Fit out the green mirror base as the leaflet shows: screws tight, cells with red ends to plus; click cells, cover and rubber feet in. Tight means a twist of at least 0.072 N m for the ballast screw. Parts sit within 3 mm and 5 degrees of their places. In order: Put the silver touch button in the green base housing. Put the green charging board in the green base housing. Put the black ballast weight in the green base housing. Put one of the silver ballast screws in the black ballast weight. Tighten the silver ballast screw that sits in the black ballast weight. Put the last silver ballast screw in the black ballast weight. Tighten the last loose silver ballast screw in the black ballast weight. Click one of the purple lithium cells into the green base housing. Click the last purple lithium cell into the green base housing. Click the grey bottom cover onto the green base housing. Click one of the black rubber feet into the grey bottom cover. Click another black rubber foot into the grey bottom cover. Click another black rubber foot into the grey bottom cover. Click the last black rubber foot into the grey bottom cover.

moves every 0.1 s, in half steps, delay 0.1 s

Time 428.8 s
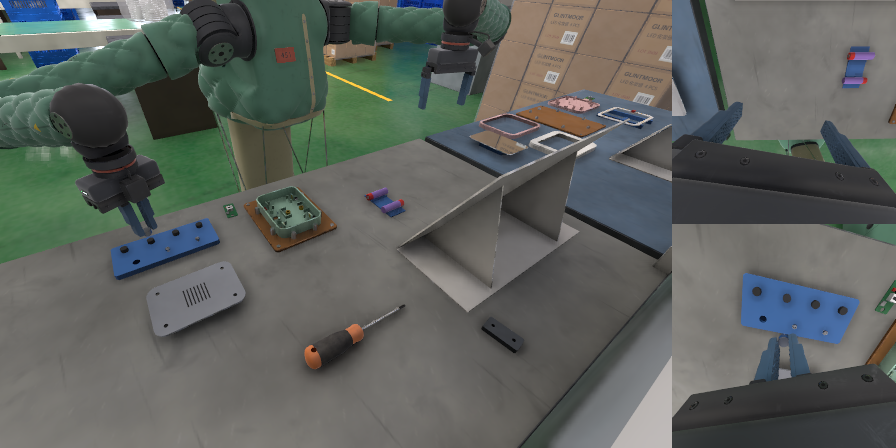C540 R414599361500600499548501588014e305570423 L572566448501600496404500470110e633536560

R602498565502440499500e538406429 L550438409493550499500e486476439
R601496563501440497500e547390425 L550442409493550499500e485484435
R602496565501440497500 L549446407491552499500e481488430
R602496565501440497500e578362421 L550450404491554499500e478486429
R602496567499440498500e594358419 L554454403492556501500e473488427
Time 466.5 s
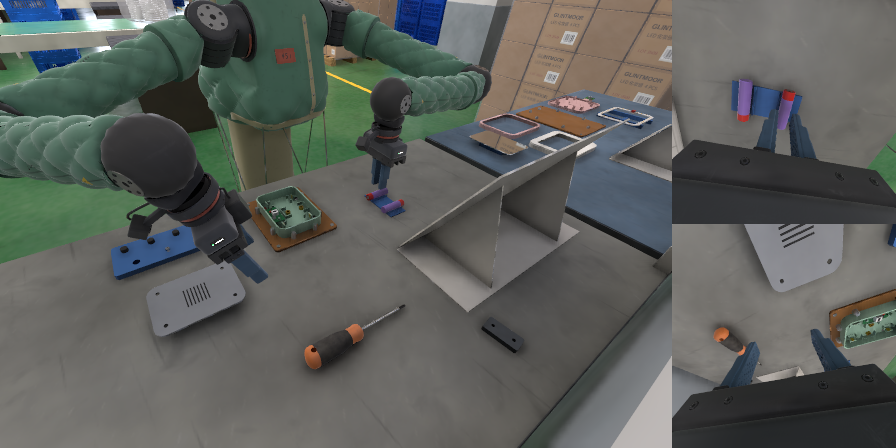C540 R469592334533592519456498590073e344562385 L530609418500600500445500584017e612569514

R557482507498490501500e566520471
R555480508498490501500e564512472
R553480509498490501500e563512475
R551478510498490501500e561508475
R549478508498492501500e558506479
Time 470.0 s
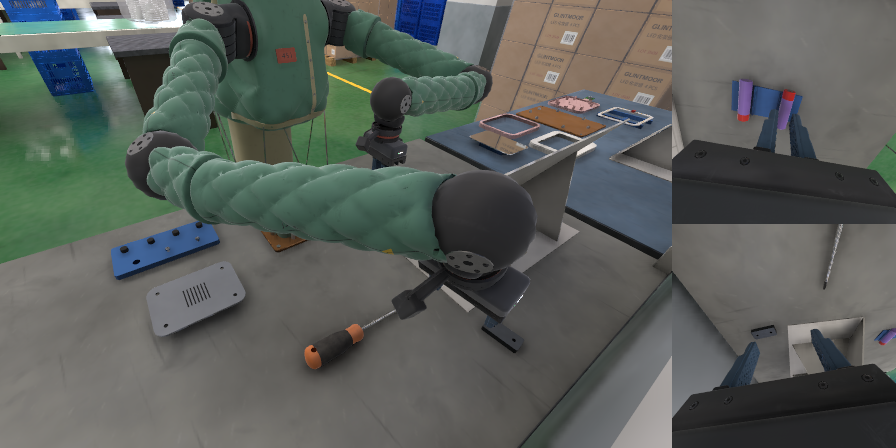C540 R550593314531591528433500575073e429566369 L530609418500600500445500584017e612569513

R559540498
R550540506e570504519
R539540512e559506517
R533536517
R524530516
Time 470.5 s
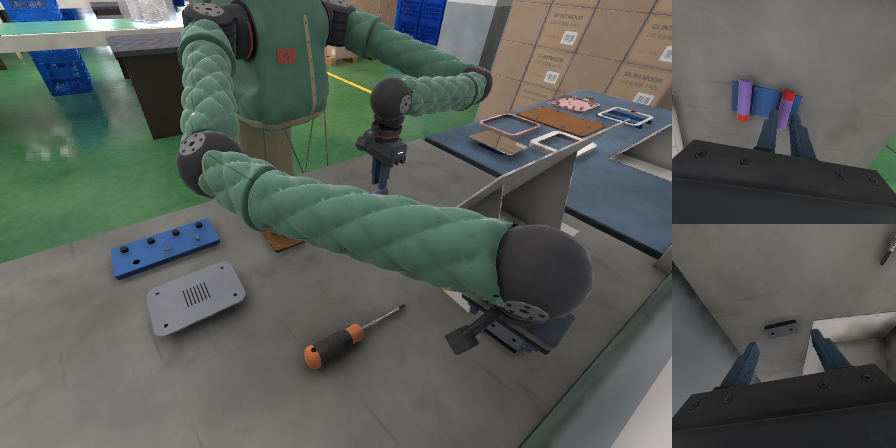C540 R566605313532590529433500574073e446567372 L530609418500600500445500584017e612569513

R516520513
R507508508
R502500506
hold
hold
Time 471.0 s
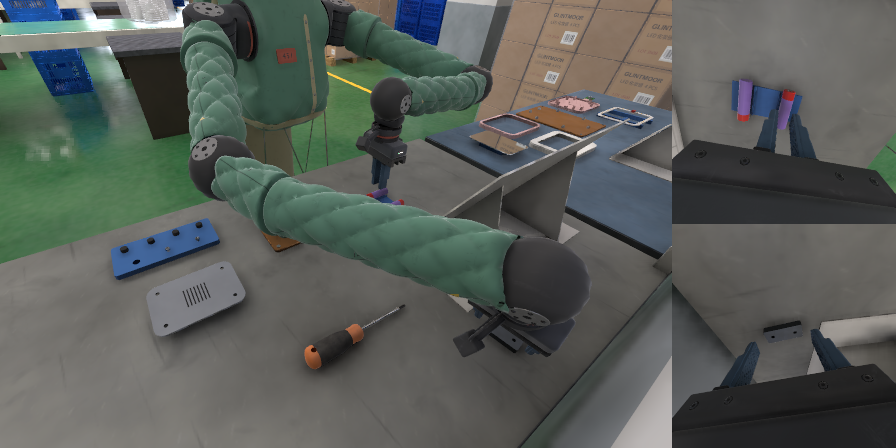C540 R570610315532590529433500575073e449570374 L530609418500600500445500584017e612569513

R502502506
R508510510
R512516513
R512518513
R509516511
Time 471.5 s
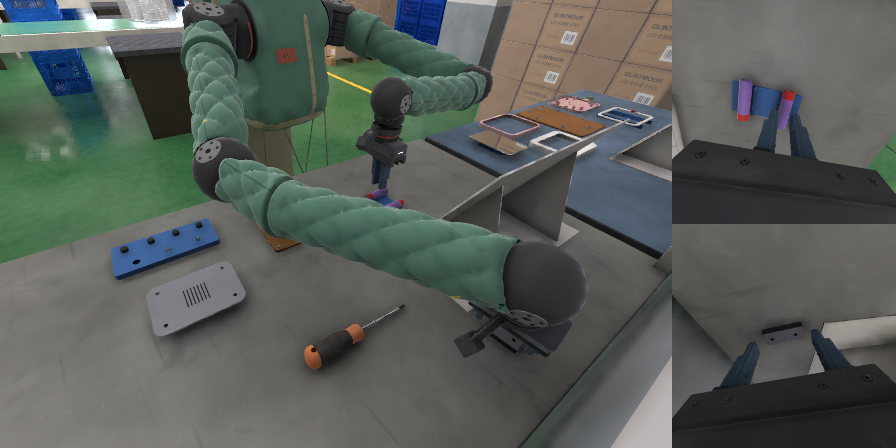C540 R572613317532590529433500575073e450571374 L530609418500600500445500584017e612569513

R508512510
R506510509
R506510509
hold
hold
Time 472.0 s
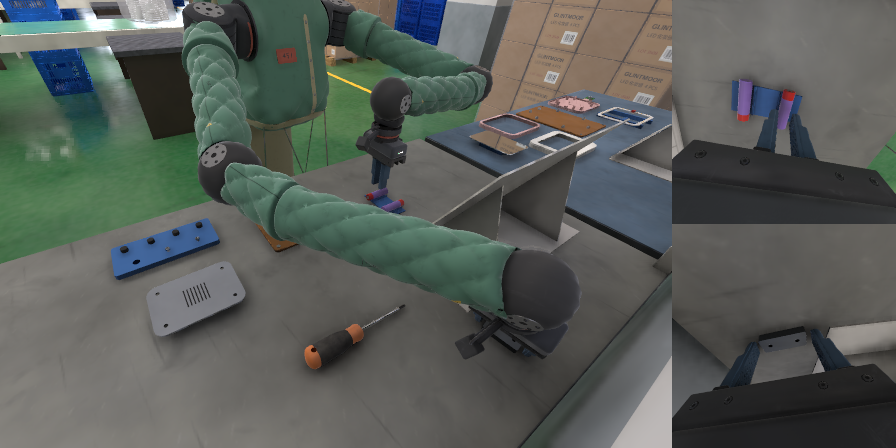C540 R574618318532590529433500575073e451573375 L530609418500600500445500584017e612569513

hold
R499496503500500500460
R499496503500500500460
R499496503499500498460
R499496503499500498490
R499496503500500500490
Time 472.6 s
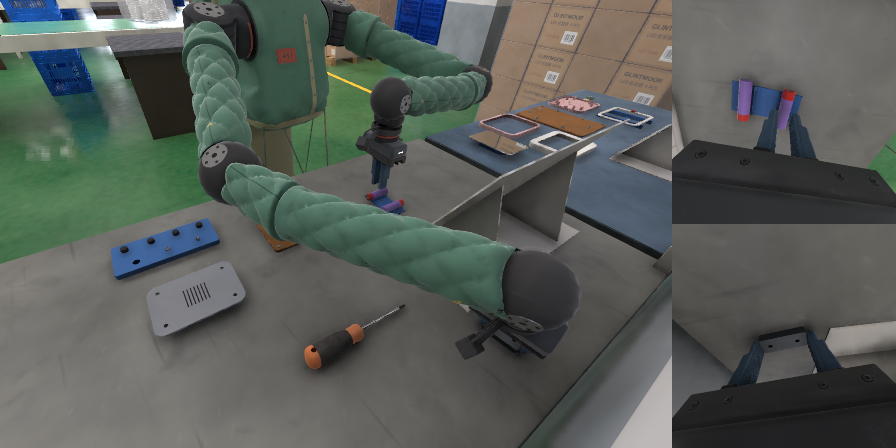C540 R574618318533590529433500575059e451573376 L530609418500600500445500584017e612569513

R499496503500500500490
hold
hold
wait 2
R496488501
R493480499
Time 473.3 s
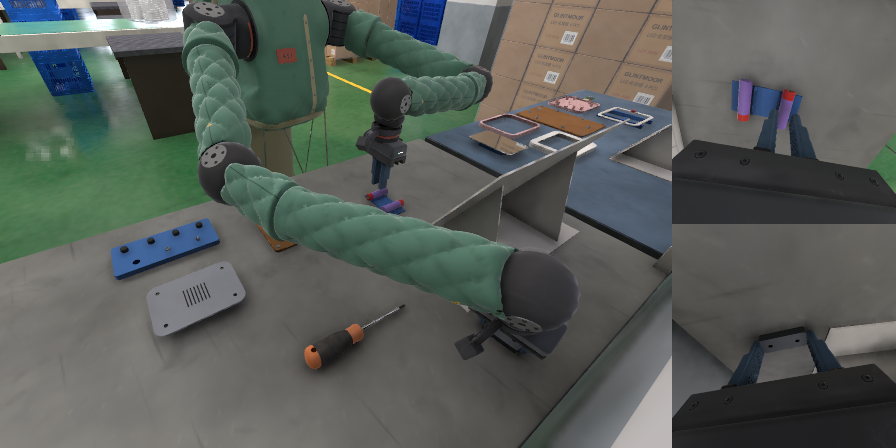C540 R573618318533590529433500575059e451574376 L530609418500600500445500584017e612569513

R484472492
R472466483
R461458477
R454456476e494476491
R437456482
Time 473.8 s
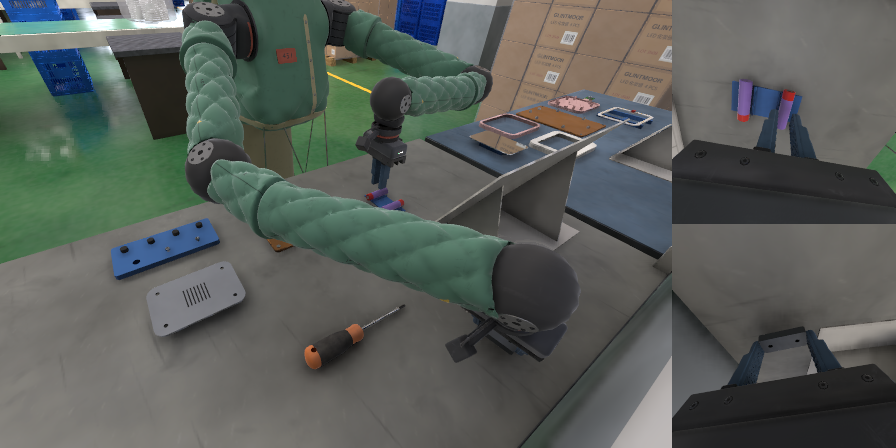C540 R566610313533590529433501575059e447571374 L530609418500600500445500584017e612569513

R426460499
R419474528
R417486555
R412494570e395526497
R411496575e397520501
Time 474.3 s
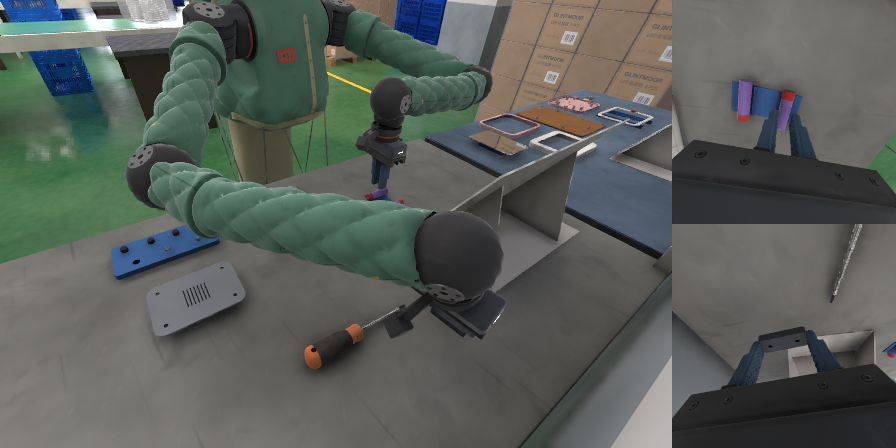C540 R546604319533590528434501575059e423572370 L530609418500600500445500584017e612569513

R412496576e401518505
R410498577e402516509
R414496576e408508511
R413498574
R412496576
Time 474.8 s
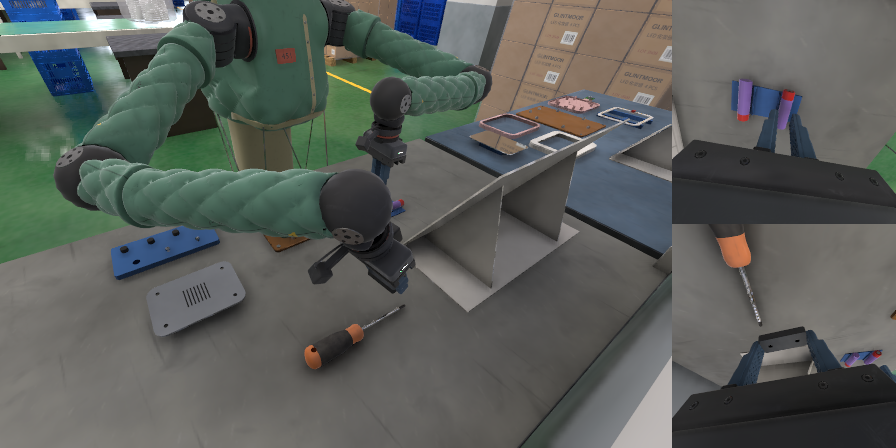C540 R522604339533590528434501575059e391575371 L530609418500600500445500584017e612569513

R411498575
R420506569
R431516560
R457534539e460496514
R481546518e488508507
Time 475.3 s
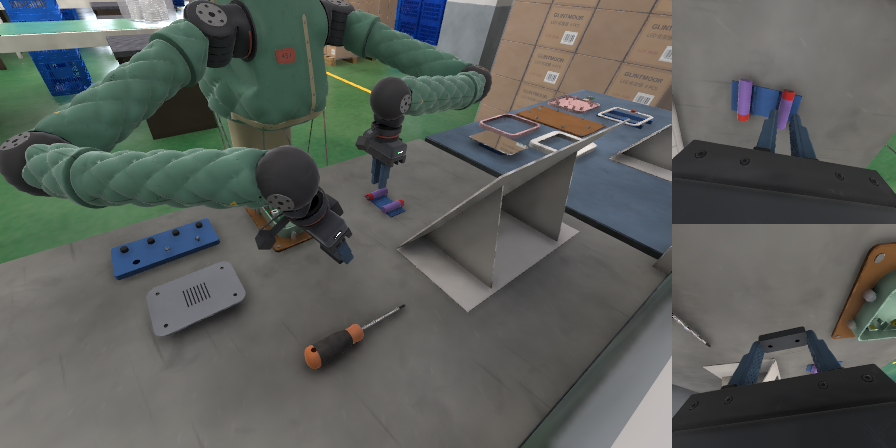C540 R501607356533590528434501575059e365573378 L530609418500600500445500584017e612569514

R496544506
R501536502
R499522503
R500512504
R499504503
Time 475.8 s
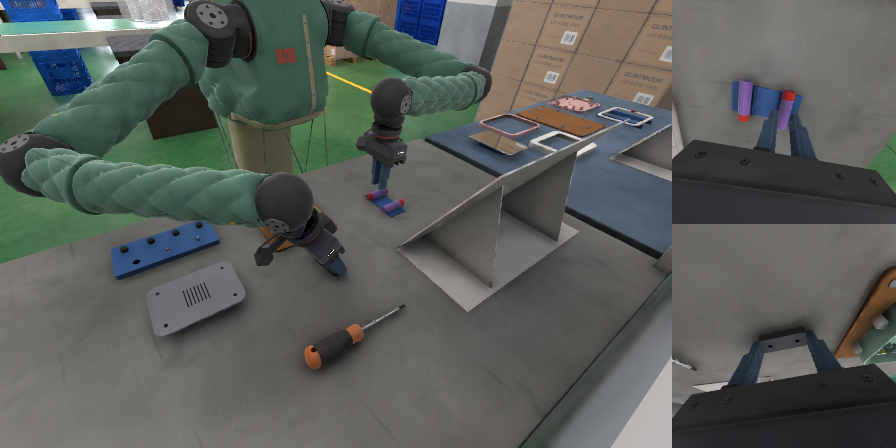C540 R500617357533590529433500575059e361574380 L530609418500600500445500584017e612569513

hold
R501498502
hold
R501498502498500501515
R501498502498500501509
hold
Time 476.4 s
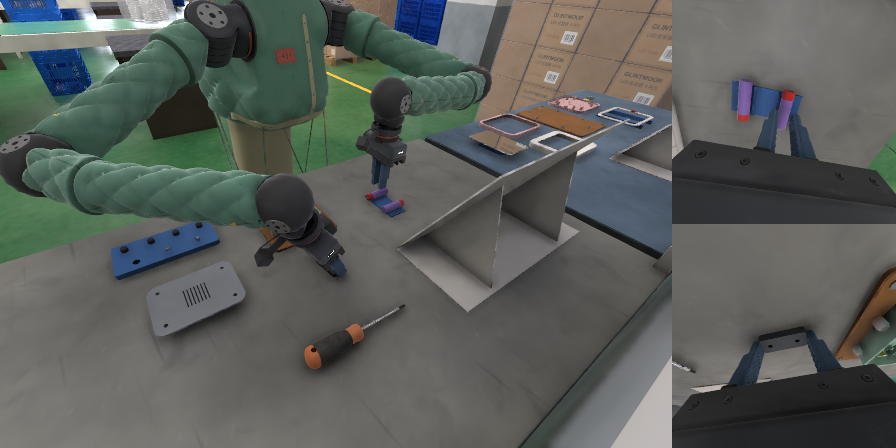C540 R500618357532590529433500575059e362574380 L530609418500600500445500584017e612569513

hold
hold
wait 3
R498488501
R495480498499502498500
R491472495498510501500
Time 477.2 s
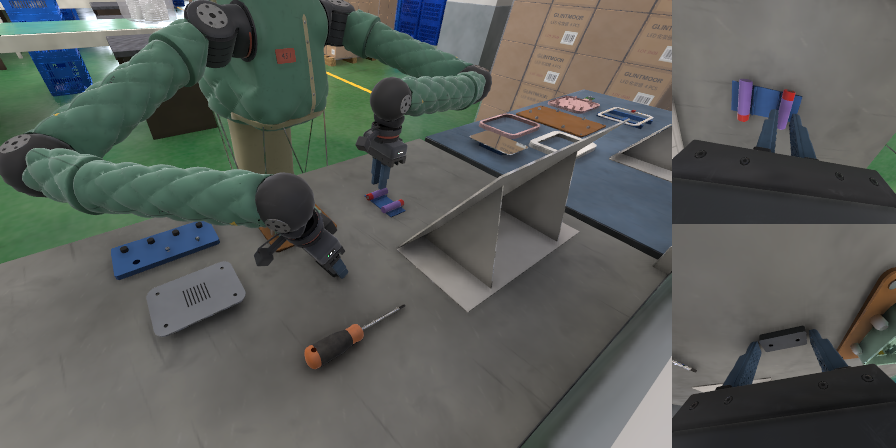C540 R500617356532590529433500575068e362574379 L530609418500600500445500584017e612569513

R493472494496524506500
R498480494492546512500
R503490497492564516500
R502494499492574518500
R502494499494582522500
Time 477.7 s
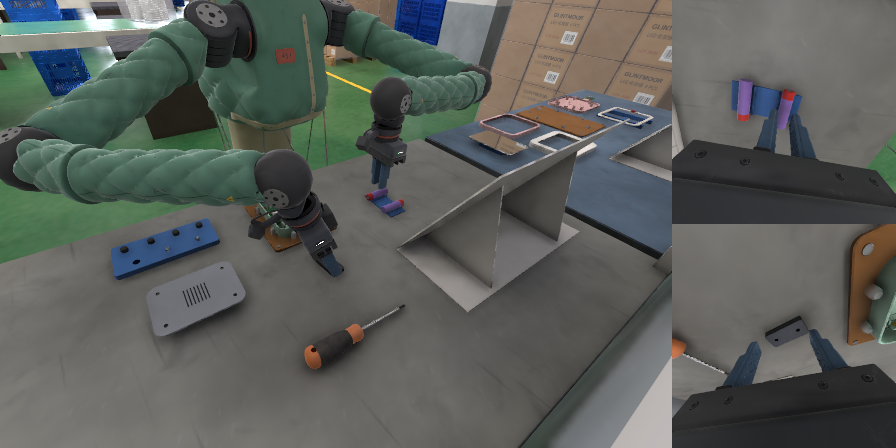C540 R499613355531594512466500594068e359571379 L530609418500600500445500584017e612569514

R501494502497584525500
R501494504501582523500e550510484
R500494506505582524500
R499492507508578520500
R499494509509570518500
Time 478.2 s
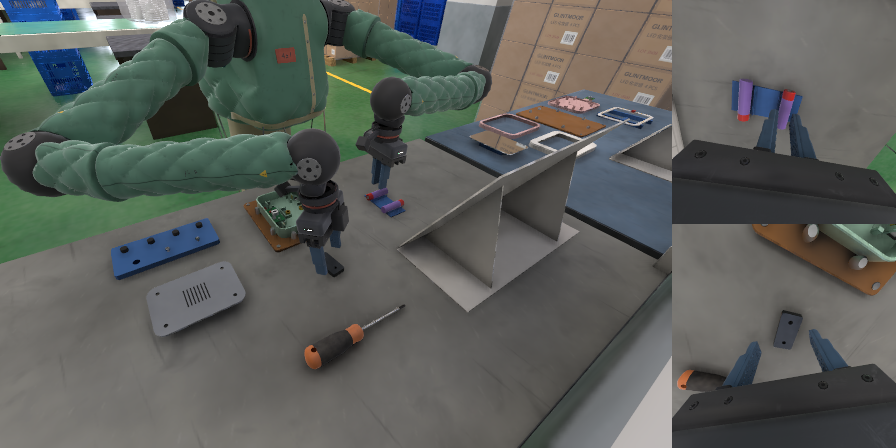C540 R499612355511599495541500591068e367572377 L530609418500600500445500584017e612569513

R499494507510558515500
R500494506508542510500
R500494504504526505500
hold
R501496504501502502500
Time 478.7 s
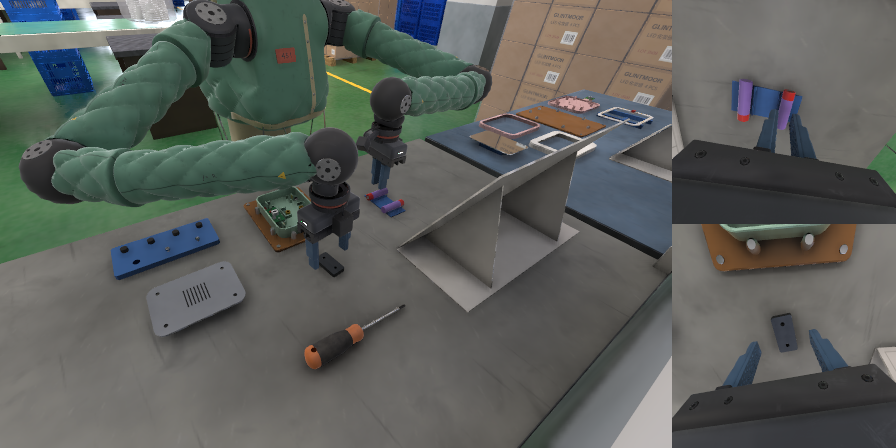C540 R499612356501600500574500567068e375574375 L530609418500600500445500584017e612569513

hold
hold
R499504503500500500478
R500512504
R500518504
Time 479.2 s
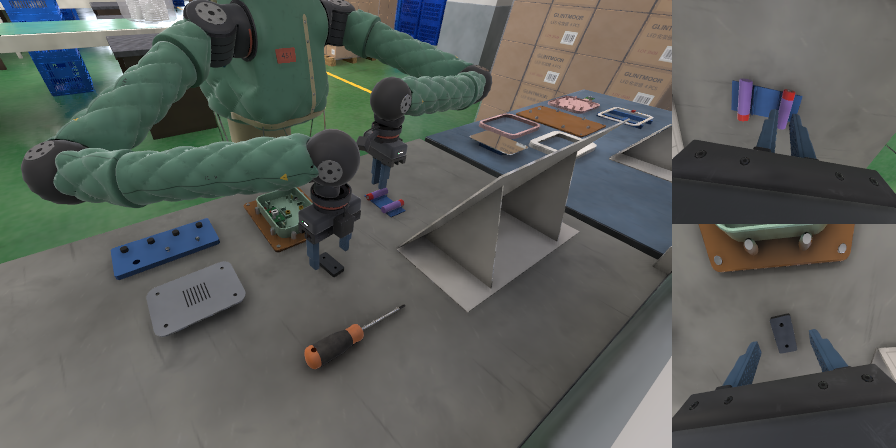C540 R499613356500600500575500567068e375575375 L530609418500600500445500584017e612569513

R500520504
R501518502
R501512502e506504500
R499504503
R499498503
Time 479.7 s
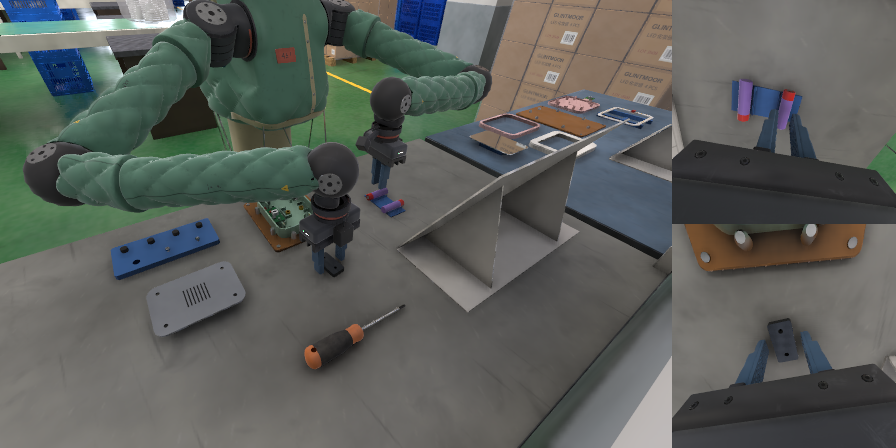C540 R499618356500600500575500567046e375576375 L530609418500600500445500584017e612569513

hold
hold
R501498502499500498460
R501498502499500498460
R500496504500500500460
R500496504500500500460
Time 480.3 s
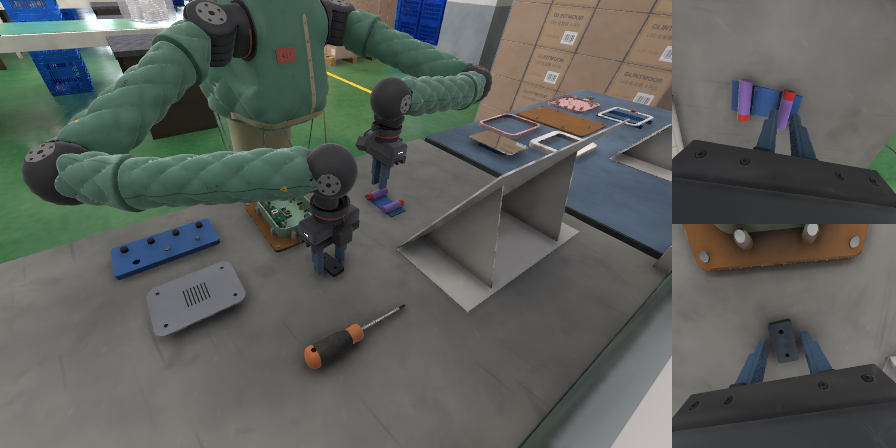C540 R499618356501600500575500567042e374576376 L530609418500600500445500584017e612569513

R499496503498500501490
R501496502498500501490
R501496502500500500490
hold
hold
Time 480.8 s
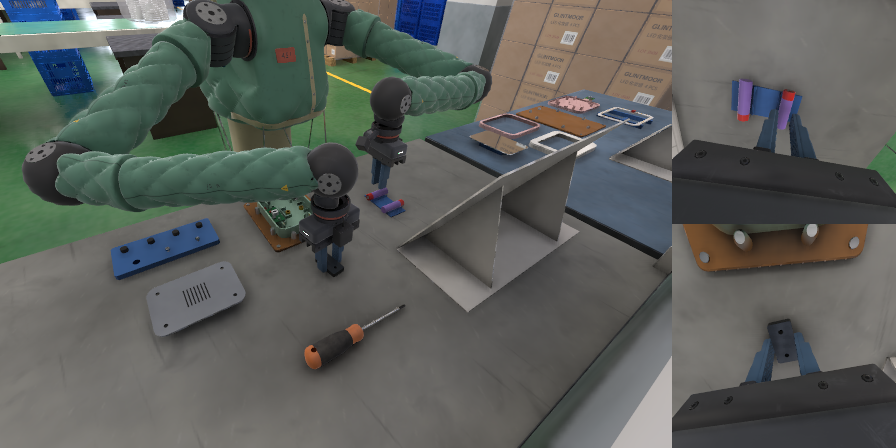C540 R499618356500600500574500567029e375576375 L530609418500600500445500584017e612569513

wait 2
R499486503
R499476503
R501460502
R500446504
R496432512500492500500
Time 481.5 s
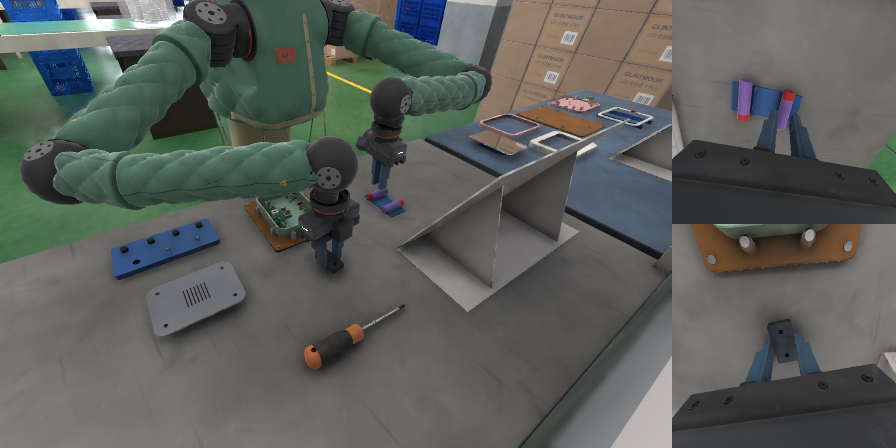C540 R499614356500600500575500567029e375575375 L530609418500600500445500584017e612569513

R490426523500480500500
R475448549500454500500
R462476576501430502500
R455494585499420503500
R453498588500416500500
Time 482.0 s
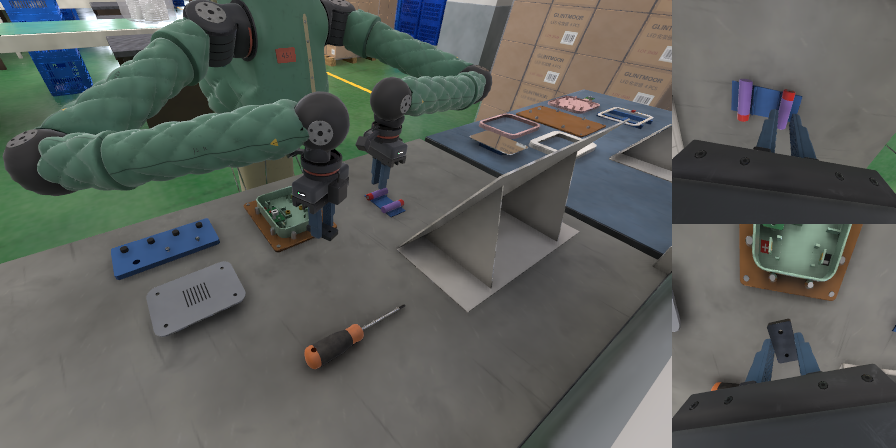C540 R494601366500600499550500587029e370569375 L530609418500600500445500584017e612569513

R454498590501414502500e459482510
R453498588501416502500
R455498587501418502500
R458504584501424502500
R468526565500440500500
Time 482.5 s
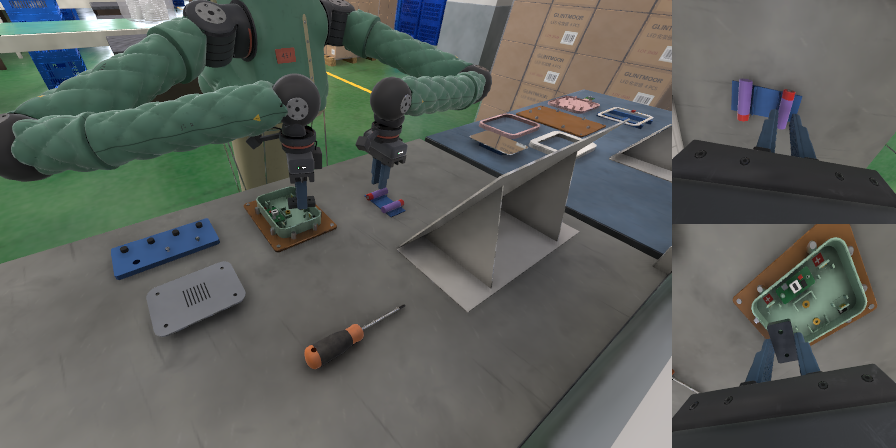C540 R482601389500600499474501597029e358564379 L530609418500600500445500584017e612569514

R480546541502462499500
R490544519503482501500
R499526507
R500512504
hold
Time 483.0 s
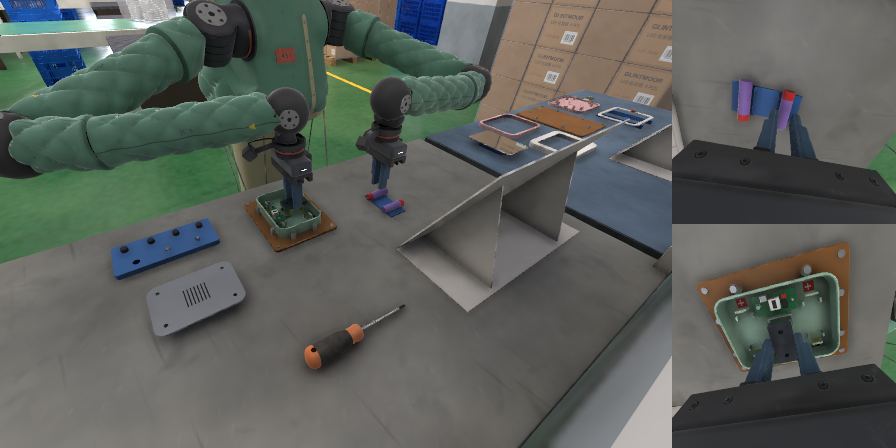C540 R477610398500600500445500584029e353566381 L530609418500600500445500584017e612569513

R499496503
hold
hold
R502498506508498499500
R505502507515498500500
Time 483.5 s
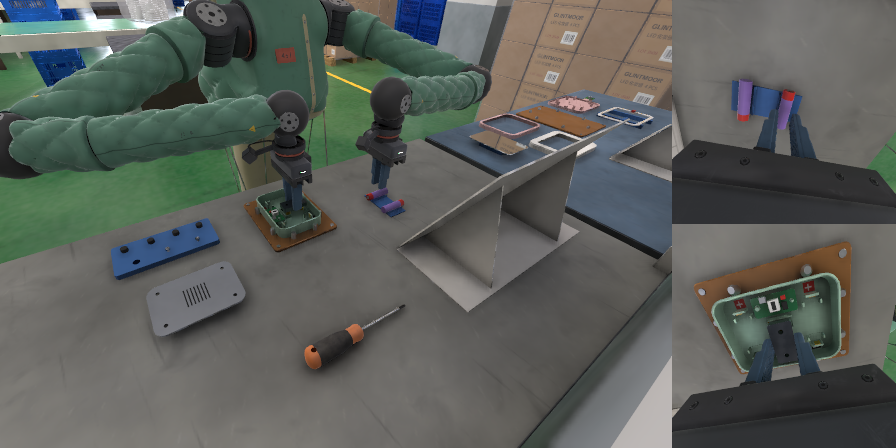C540 R477611398500600500445500584029e353566381 L530609418500600500445500584017e612569513

R502504506513500501500
R501504502510500503500
R496500501
R496498500
R496498500496500506500
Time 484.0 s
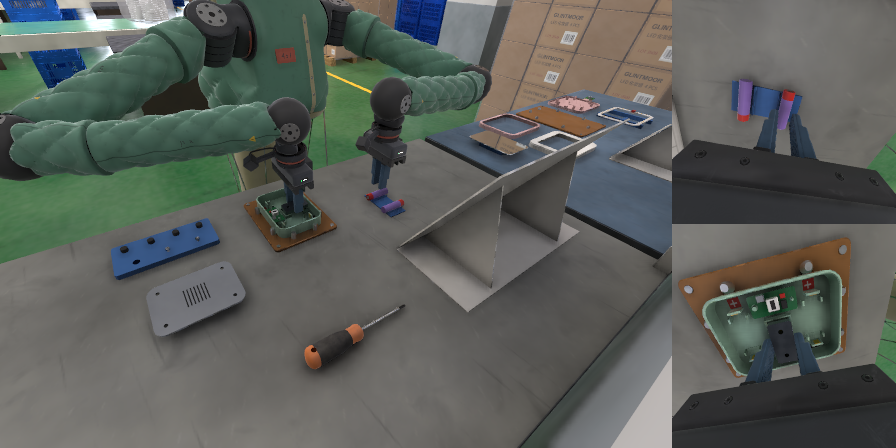C540 R477613399499599510445491583029e353566381 L530609418500600500445500584017e612569513

R498498501493500509500
R502498499
R503498497496500501500
R504498499491500495500
R501498502485500489500
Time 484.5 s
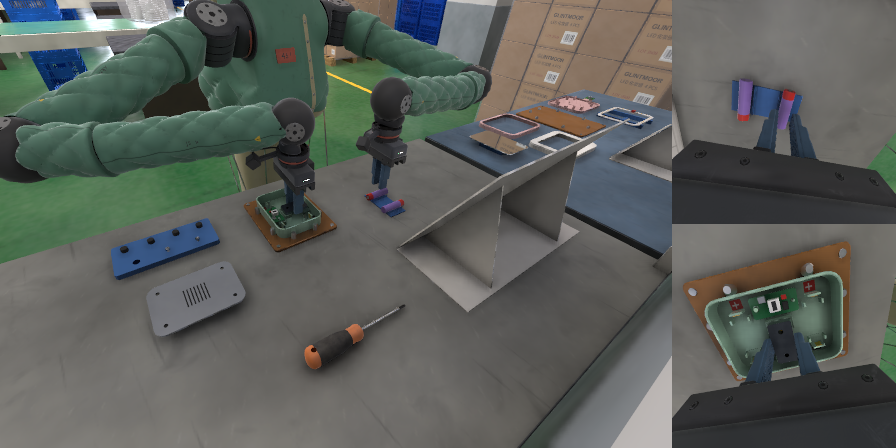C540 R477613398495600507445491583029e355567381 L530609418500600500445500584017e612569513

R501500502487500490500
R500500504
hold
hold
hold
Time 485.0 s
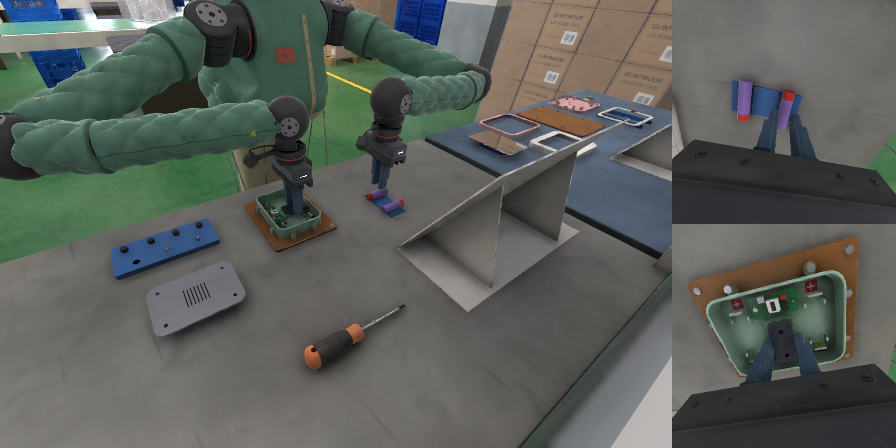C540 R477614398500600500445501584029e353567382 L530609418500600500445500584017e612569513

R500498504498500501514
R500496504498500501508
hold
hold
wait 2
R501492502
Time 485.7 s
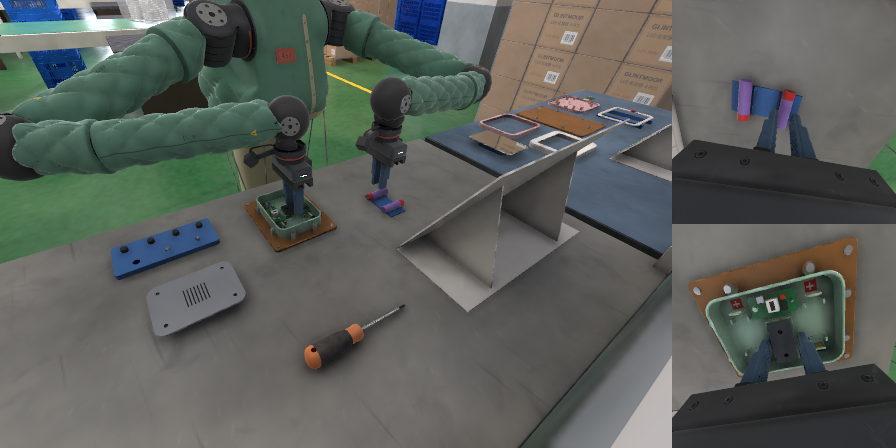C540 R477613398500600499445501584037e353567381 L530609418500600500445500584017e612569513

R501484502
R501476502
R499470503
R499474503
R500480504
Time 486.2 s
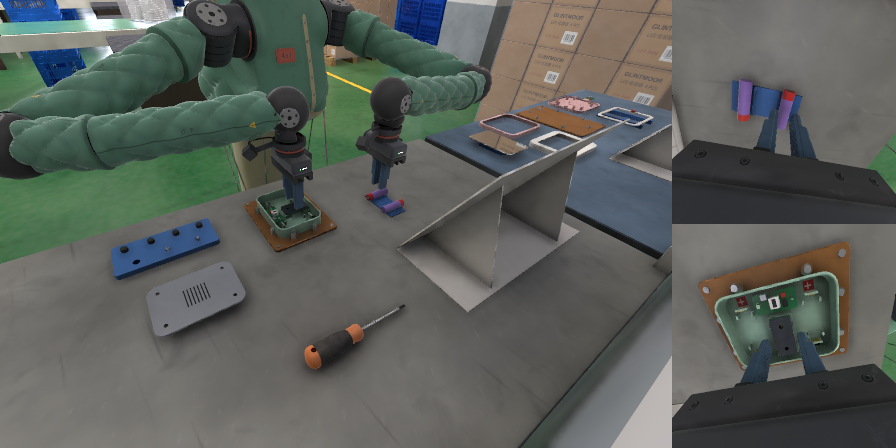C540 R477609398500600499445501584037e353566381 L530609418500600500445500584017e612569513

R501488504
R501494502
hold
hold
R499488503500500500487
R496478501500498500500
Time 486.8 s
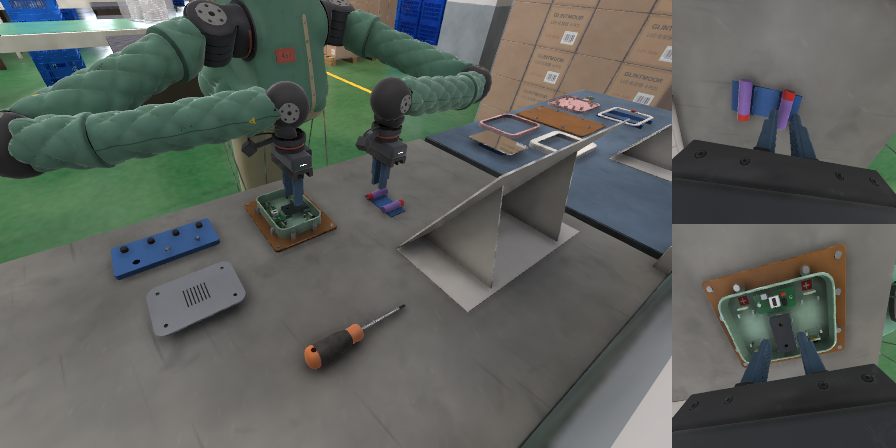C540 R477607398500600499445501584037e353565381 L530609418500600500445500584017e612569513

R479472491500490500500
R457472479500480500500
R434482464500470500500
R417492456500462500500
R407496451500458500500
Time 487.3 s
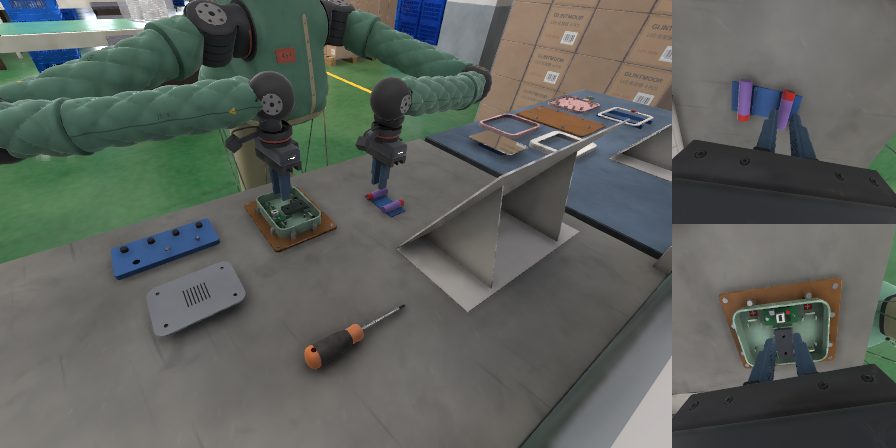C540 R469602393500600499434501575024e343558385 L530609418500600500445500584017e612569513

R407496451500458500500
R406496448500458500500
R406498449500458500500
R409498450498458501500
R411500452498460501500
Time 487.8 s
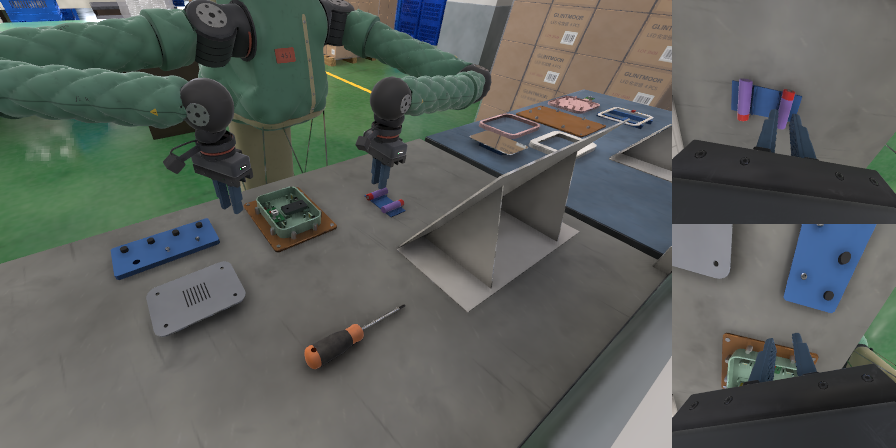C540 R444602379501600500410501544024e319538401 L530609418500600500445500584017e612569514

R431514463500468500500
R454528476500478500500
R477530490
R495520498
R501510502
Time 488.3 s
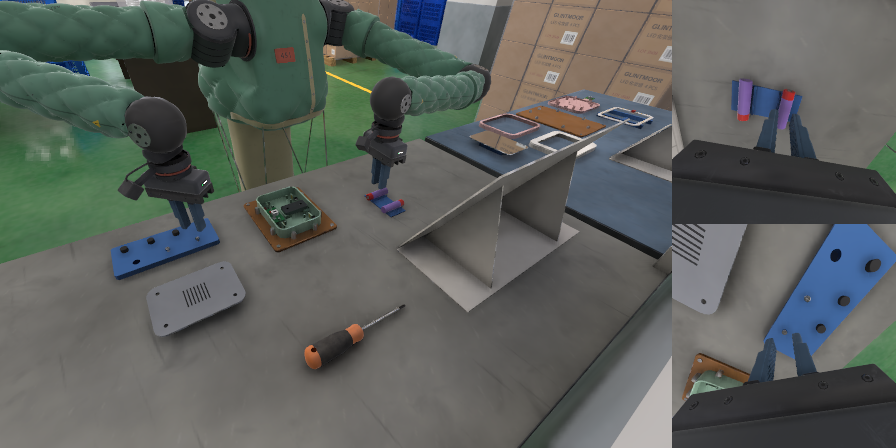C540 R428607370501600500402501520024e310527411 L530609418500600500445500584017e612569514

hold
hold
R499496503
hold
R499502503
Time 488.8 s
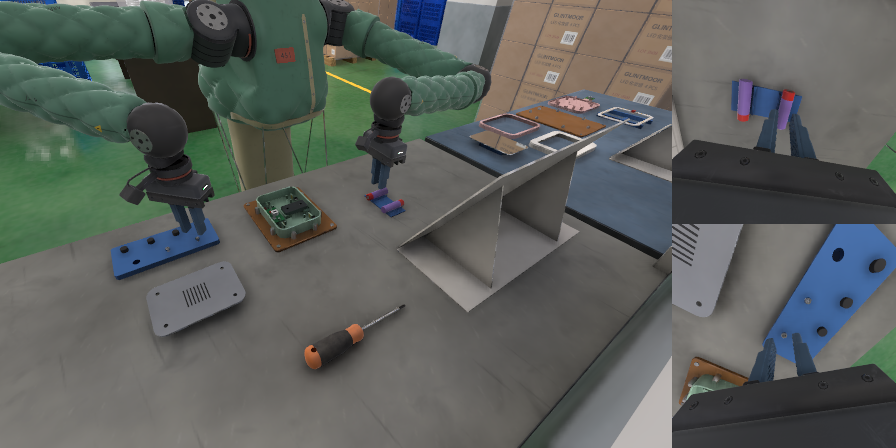C540 R427609370501600500402501521024e310527411 L530609418500600500445500584017e612569514

R499508503
R499516503
R499518503500498500500
R501514504
R501508502
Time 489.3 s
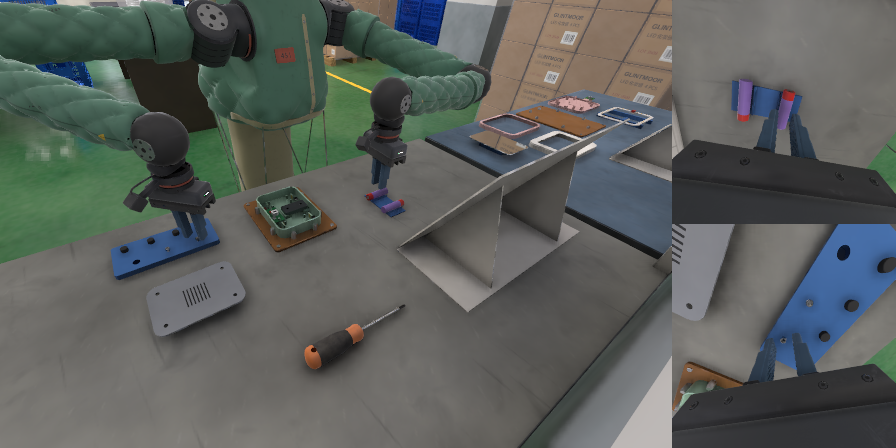C540 R427613370500600500402500520024e310528410 L530609418500600500445500584017e612569514

R501504502
hold
hold
hold
R499496503498500501476
hold
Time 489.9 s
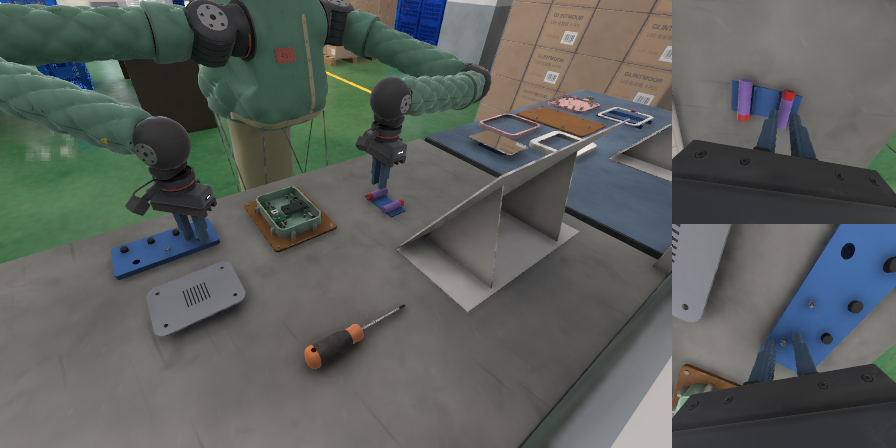C540 R427615370500600500402501520024e311528410 L530609418500600500445500584017e612569514

hold
hold
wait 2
R501488504e502516495
R501478504
R501466502
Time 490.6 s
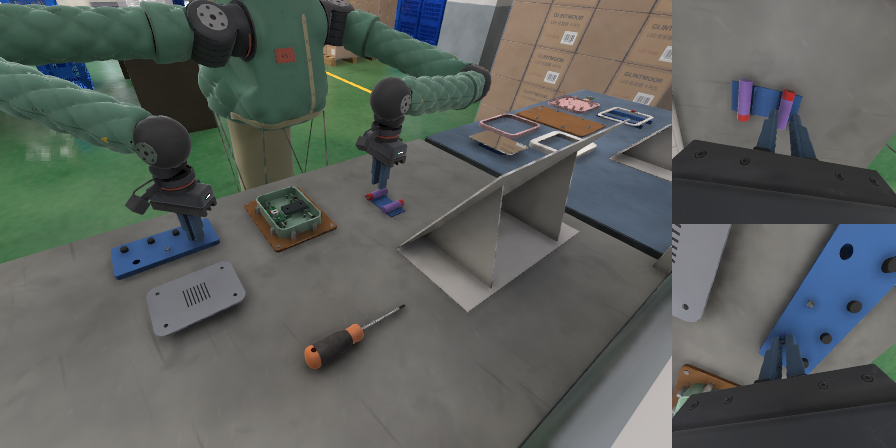C540 R427614370500600499402500520007e311528410 L530609418500600500445500584017e612569514

R499452503
R507438506500496500500
R518432512501486502500
R548450528501460502500
R576474545500436500500
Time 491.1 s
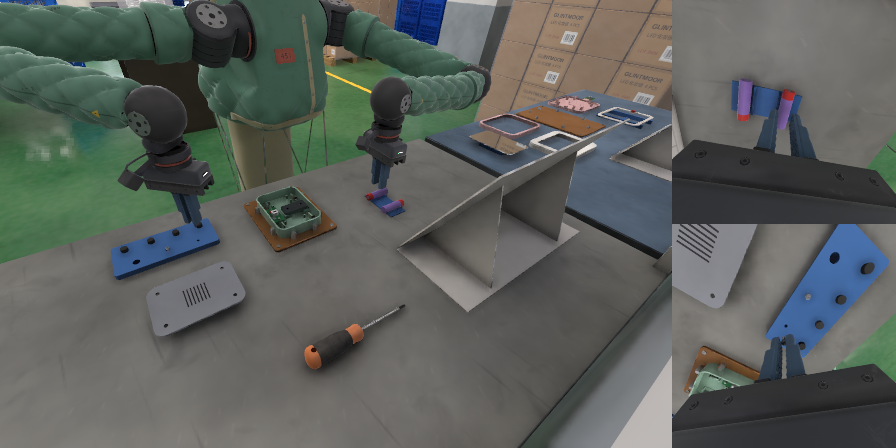C540 R429601371500600499401500515007e310528411 L530609418500600500445500584017e612569514

R593492553500426500500
R595496554500424500500
R596498556500422500500e586576429
R596496556500420500500
R593496555500424500500
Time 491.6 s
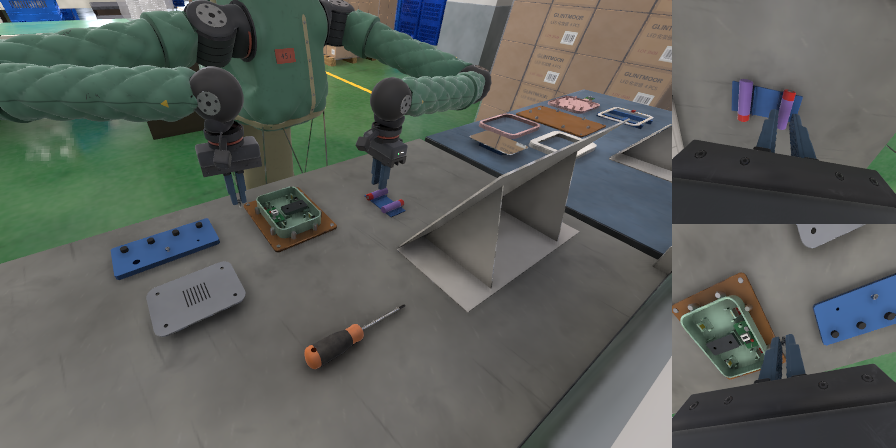C540 R452598384500600500413500451007e327545394 L530609418500600500445500584017e612569514

R588504553500428500500
R568520540500446500500
R543534526500466500500
R519534514500484500500
R505524507499494498500
